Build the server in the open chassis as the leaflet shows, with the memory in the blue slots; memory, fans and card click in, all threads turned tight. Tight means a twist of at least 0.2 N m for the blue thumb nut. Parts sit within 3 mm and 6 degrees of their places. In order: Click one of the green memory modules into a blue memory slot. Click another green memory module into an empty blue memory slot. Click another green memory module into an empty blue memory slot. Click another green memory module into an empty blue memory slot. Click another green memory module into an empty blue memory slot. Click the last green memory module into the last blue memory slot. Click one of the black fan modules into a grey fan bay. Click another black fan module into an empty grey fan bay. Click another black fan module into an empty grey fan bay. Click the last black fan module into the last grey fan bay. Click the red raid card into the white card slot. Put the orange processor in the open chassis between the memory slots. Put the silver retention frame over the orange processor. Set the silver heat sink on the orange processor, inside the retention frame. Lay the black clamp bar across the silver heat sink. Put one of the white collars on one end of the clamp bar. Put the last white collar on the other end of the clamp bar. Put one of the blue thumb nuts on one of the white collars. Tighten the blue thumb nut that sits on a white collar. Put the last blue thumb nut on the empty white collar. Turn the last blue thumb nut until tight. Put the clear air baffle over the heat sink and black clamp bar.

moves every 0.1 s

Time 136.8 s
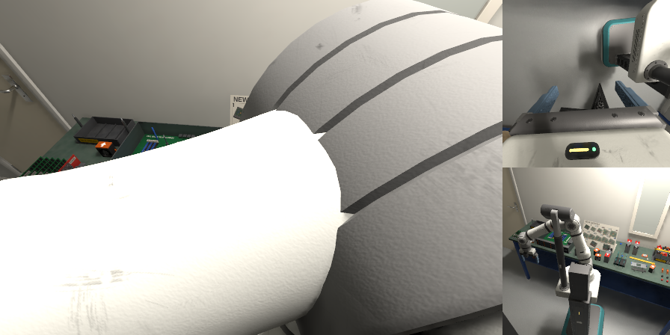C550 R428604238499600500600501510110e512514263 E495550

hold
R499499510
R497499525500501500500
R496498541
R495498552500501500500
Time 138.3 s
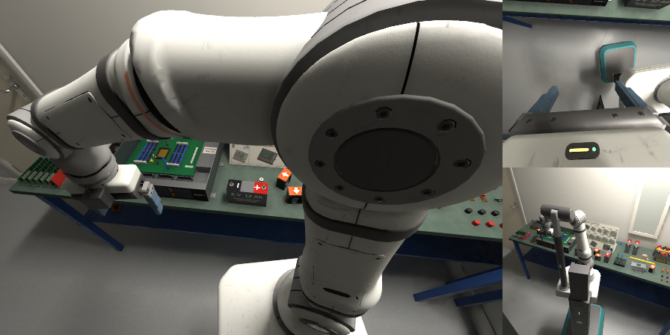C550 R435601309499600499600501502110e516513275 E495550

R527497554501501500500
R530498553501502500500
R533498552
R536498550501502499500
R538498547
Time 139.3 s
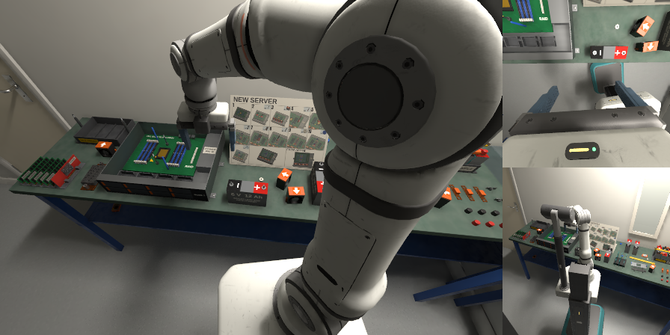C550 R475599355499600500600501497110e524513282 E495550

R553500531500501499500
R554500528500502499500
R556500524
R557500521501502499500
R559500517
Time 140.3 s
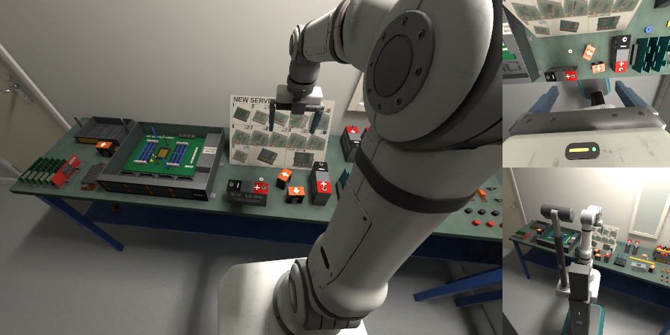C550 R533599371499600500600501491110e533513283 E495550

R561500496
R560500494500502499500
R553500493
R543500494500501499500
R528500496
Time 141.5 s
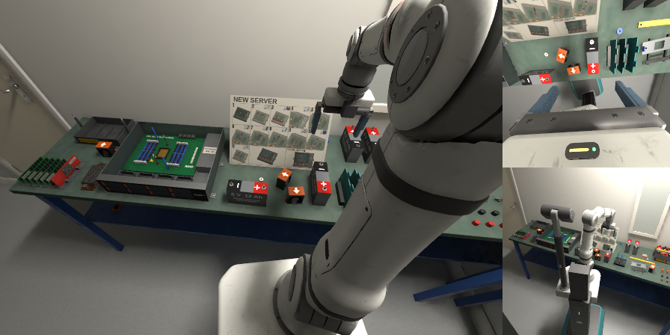C550 R561599368500600500599500489110e537513283 E495550

E484499
E459498
E426496
E394494
E366493
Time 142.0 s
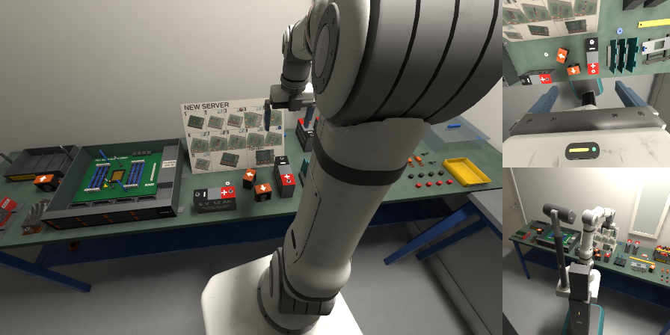C549 R518600380500600500598500519110e520513292 E477549

E346492
E335492
E334491
E343492
E361493
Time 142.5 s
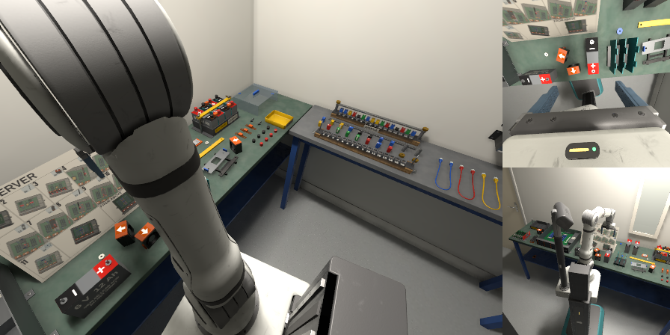C546 R403601345500600500553500585110e469514287 E430547

E388494
E421496
hold
hold
hold
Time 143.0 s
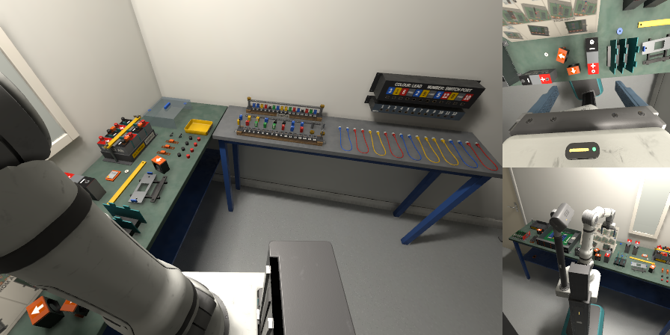C545 R370601306500600500521500598110e452514273 E410546

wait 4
B500500501
B501500505
B502500513
B503500524
R499500499 B504500536
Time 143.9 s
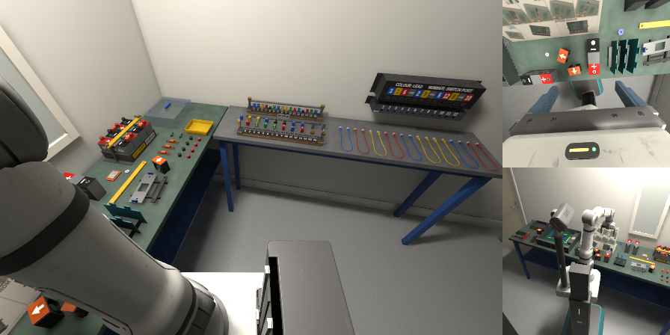C545 R370601305500600500521500598110e452514273 E410546

B505500546
B507501556
B508501567
R500500499 B510501576
B510502583
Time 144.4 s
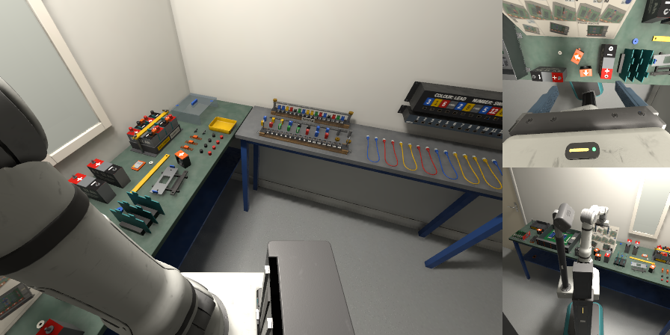C545 R369601305500600500521500598110e452514273 E410546

B511502591
B511503599
R500500499 B513504606
B513504611
B513505615
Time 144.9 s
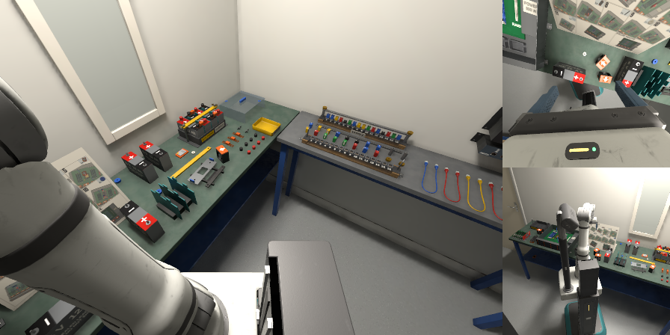C545 R369601304500600500521500598110e452514273 E410546

B514507616
B515509615
B512507612
B512509613
B515514603
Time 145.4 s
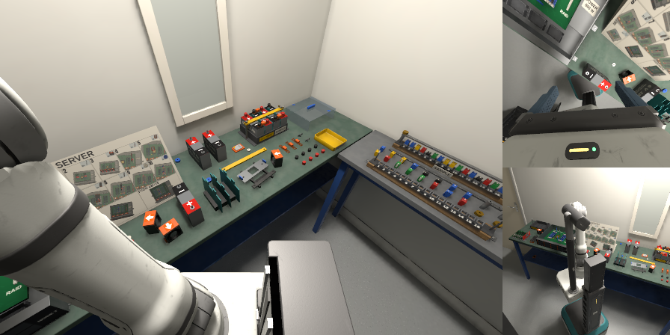C546 R369601304500600499521501598110e450514271 E410546

B514512595
B511509592
B514514585
B513516577
B509511570
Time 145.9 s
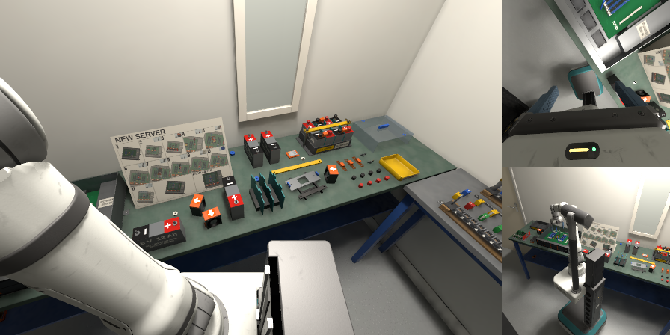C545 R370601305501600501521499598110e454514276 E410546

B509514568
R501499501 B510519556
B506516551
B503515550
B503518545
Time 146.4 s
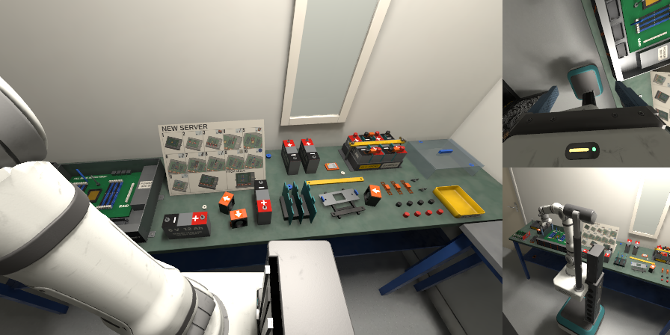C546 R369601304500600500521500598110e451514272 E410546

B502519542
B501518538
B501519531
R500500500 B500520519
R498501499 B499520510
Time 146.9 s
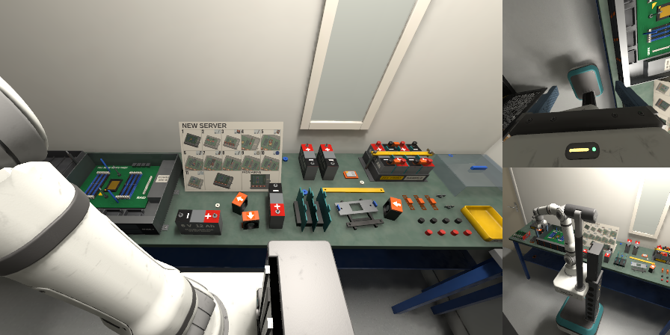C545 R370601305500600500521500598110e452514274 E410546

B502520507
B508521505
B514520499
R498501500 B520519489
B527518483
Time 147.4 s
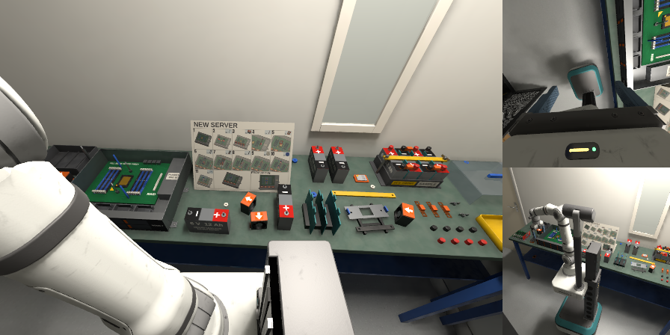C545 R369601305500600500521500598110e452514273 E410546

B532518481
B537517481
B541517480
B546516480
B550515479
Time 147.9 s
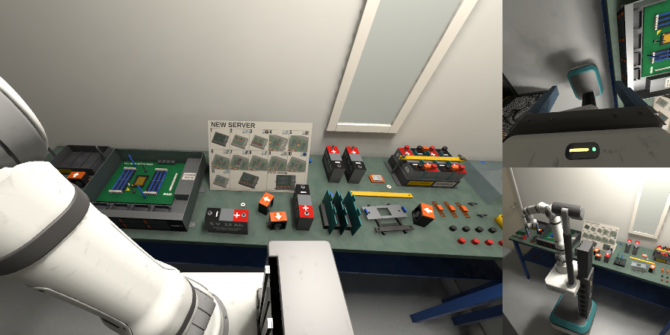C545 R369601305500600500521500598110e451514273 E410546

B553514478
B555513478
B556513477
B558512477
B558511476
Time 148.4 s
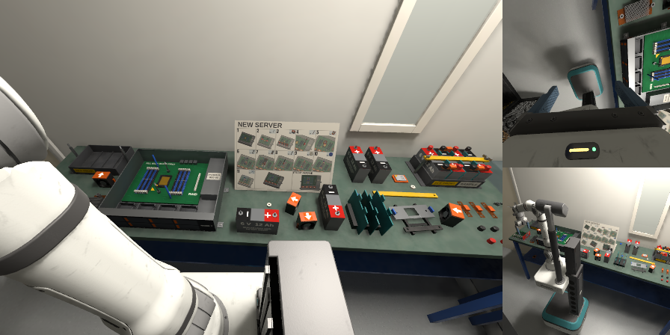C545 R369601305500600500521500598110e452514273 E410546

B558510475
B556509475
B555508474
B552507474
B549506473
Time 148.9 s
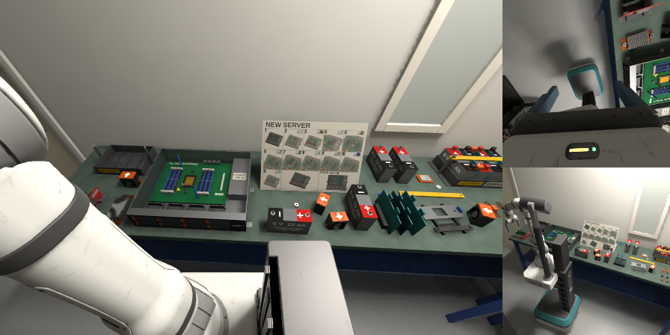C545 R370601305500600500521500598110e452514273 E410546

B545505473
R501499501 B541504472
R501500501500501500500 B537504472
B531503473
B526503474
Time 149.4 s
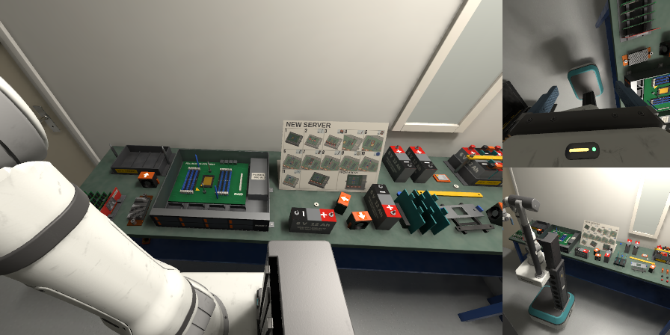C545 R370601305500600500522500598110e452514273 E410546

B520502475
R501499500 B514502478
B507501482
R501499499
hold
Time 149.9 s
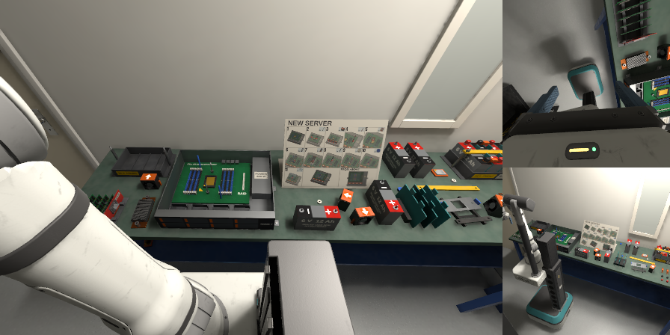C545 R370601305500600500522500598110e452514273 E410546

hold
hold
hold
R492500510500507500460 B500500500
R482500521500514500460
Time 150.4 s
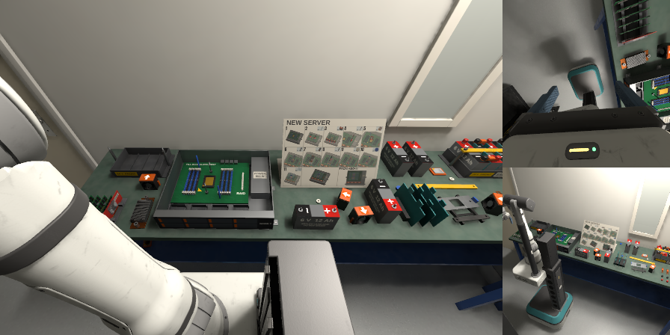C545 R368601306500600500525500597110e450514274 E410546

R472501532500520500460
R467501537500524500460
R466500540500527500460
R465500541501527500460
R465500541501527500460
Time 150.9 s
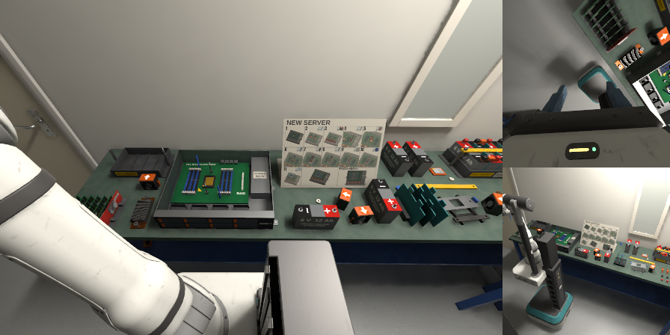C545 R353601324500600500562500578072e433520284 E410546

R465500541501527500460
R465501541500527500460
R465501541500526501465
R465501541501526501500
R465501540501527500500
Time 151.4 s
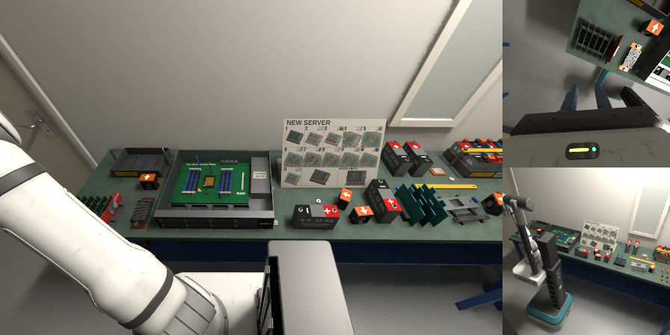C545 R335601345500600500591500542027e414532298 E410546

R465505540501527500500
R466511539500526500500
R472526533500521501500
R479541525501516501500
R488551513501509501500
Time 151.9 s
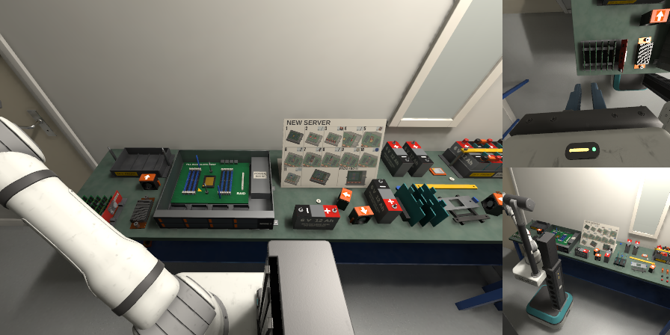C545 R320611363500600500600500502019e398554312 E410546

R495554505
R500556501500501500500
R501557500
R500557500
R500557499
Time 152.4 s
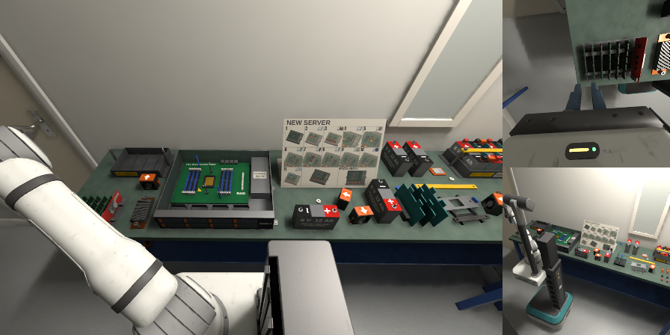C545 R319639365501600500600499498019e394560315 E410546

R500556500
R501554500
R500545500
R501534499
R500519499
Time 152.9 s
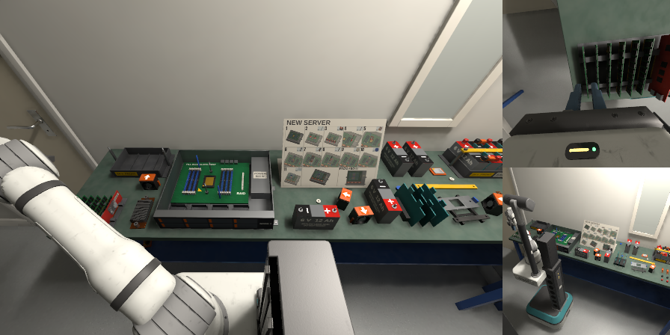C545 R319664365501600500600499498019e390569317 E410546

R500507500
hold
hold
hold
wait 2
R501510503
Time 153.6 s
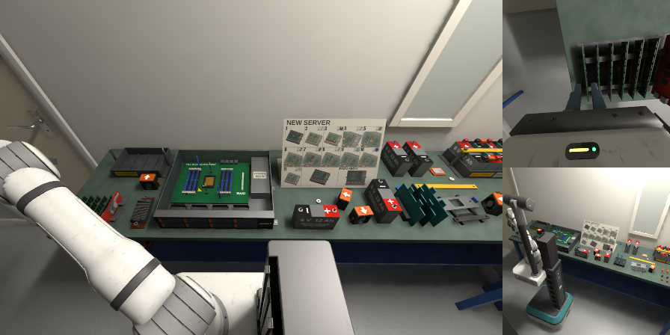C545 R319666365500600500600500499019e389570318 E410546

R501521506500499500500
R500527506
R500523503
R501513500
hold
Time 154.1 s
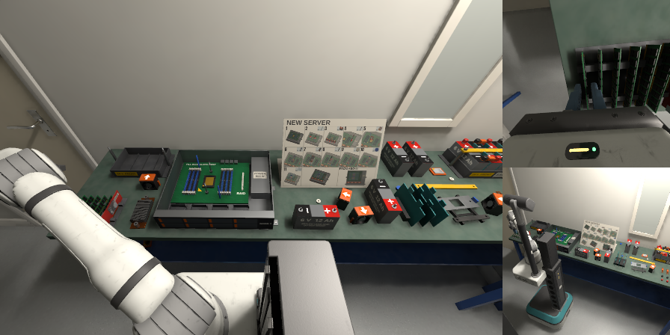C545 R319676366500600500600500499019e388576320 E410546

hold
hold
hold
R500500500500500500482
hold
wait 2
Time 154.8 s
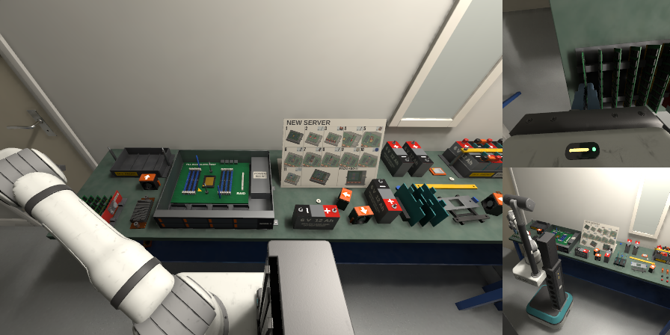C545 R319676366500600500600500499004e388576320 E410546

hold
hold
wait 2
R500485500
R500469500
R501452500
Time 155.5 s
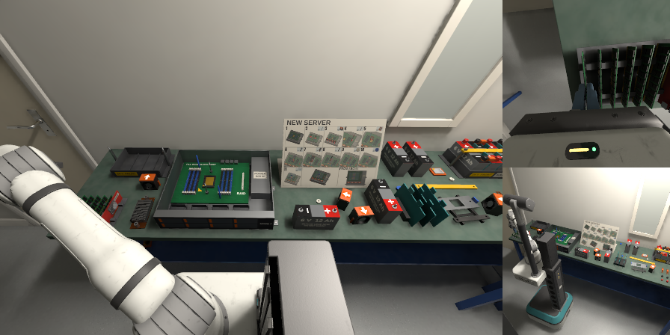C545 R319670366500600500600500499003e389573319 E410546

R504446501
R513445505
R524451509
R538464514
R548478517500500500500
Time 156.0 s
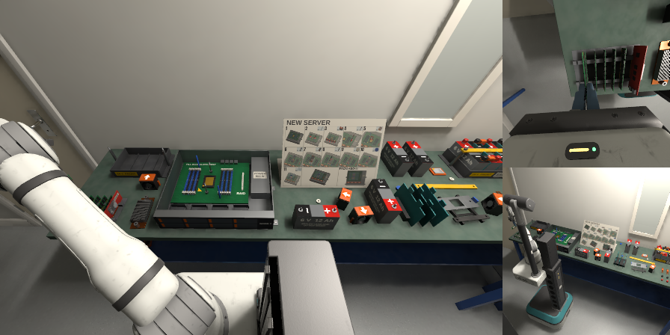C545 R328646370500600500600500499003e398557317 E410546

R554491520
R555496520
R555499520
R555500520
R556500520
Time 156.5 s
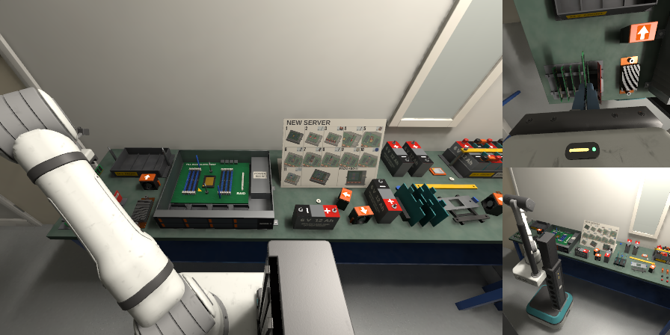C545 R356644379500600500600500499003e414544320 E410546

R555499521
R555499520
R555500520
R555500520
R555500520
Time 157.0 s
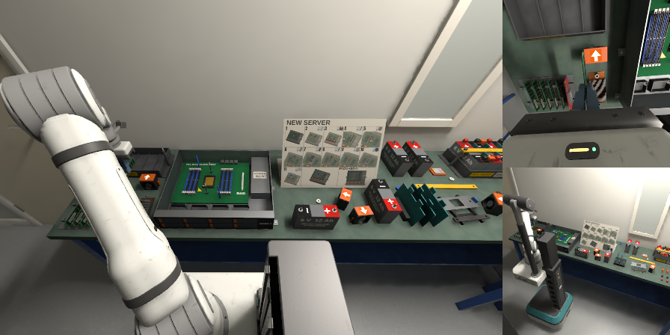C545 R384644390500600500600500499003e428538323 E410546

R555499520
R555500520
R555501520
R555504520500501500500
R552513519
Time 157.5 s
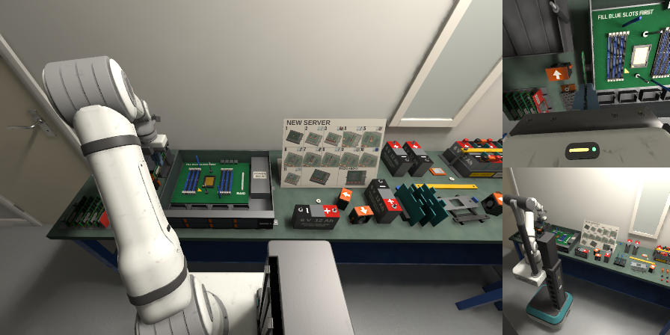C545 R412644399500600500600500499003e441536327 E410546

R546525517
R533539512
R520548507
R508545503
R502536501
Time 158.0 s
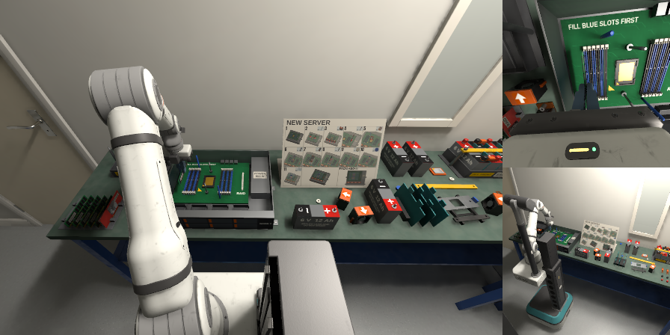C545 R427663405500600500600500499003e446544338 E410546

R500519500
R500507499
hold
hold
hold
hold
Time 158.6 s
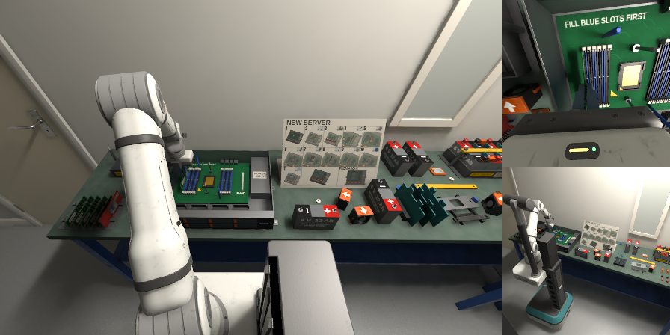C545 R427668405500600500600500499003e445546340 E410546

hold
R501501500
R501503500500499500500
R501507500
R501511500
R500515500
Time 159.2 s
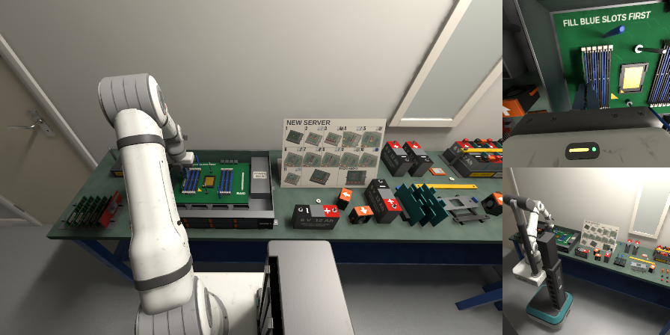C545 R428671405500600500600500500003e445547341 E410546

R500517499
R500521501
R500524501
R500524501
R500519500
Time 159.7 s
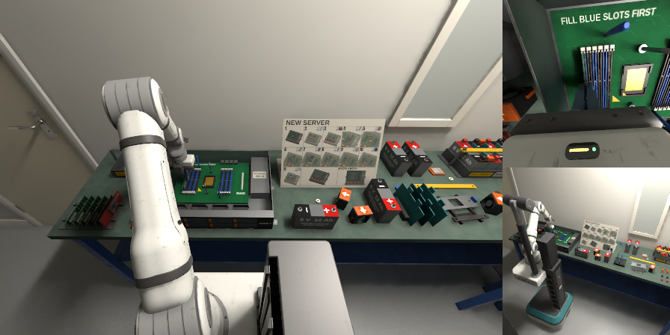C545 R427674406500600500600500499003e444550344 E410546

R500509500
R500500500
R500497500
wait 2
R500497500500500500510
R500497500500500500507
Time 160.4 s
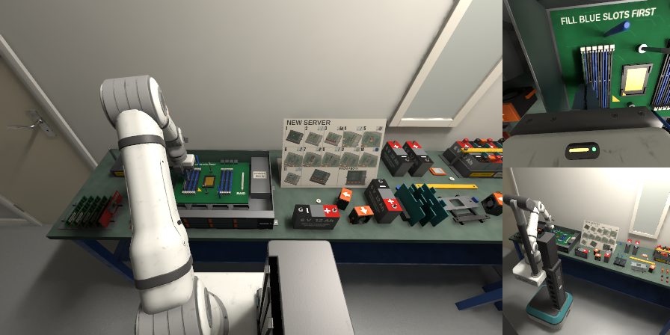C545 R428674405500600501600500499003e445549342 E410546

hold
hold
hold
hold
R500485500
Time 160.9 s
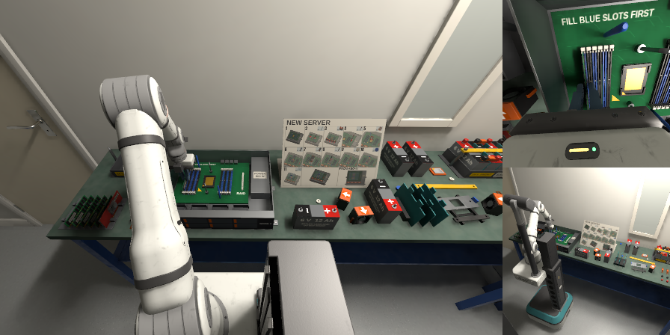C545 R428673405500600500600500499010e445548342 E410546

R498468500
R493453498
R486449494
R472455489
R459467484499500500508
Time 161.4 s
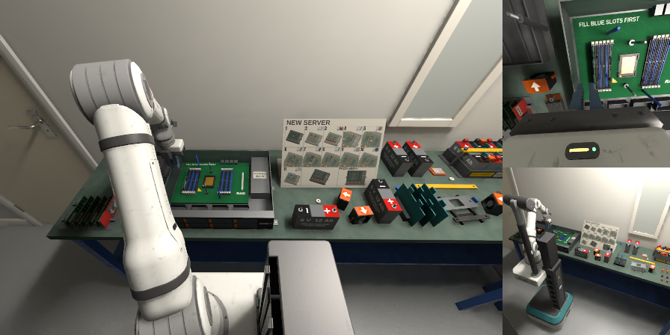C545 R419651402500600501600500499010e444538332 E410546

R448482480
R444493478
R444499477
R444500477500500500500
R444500478
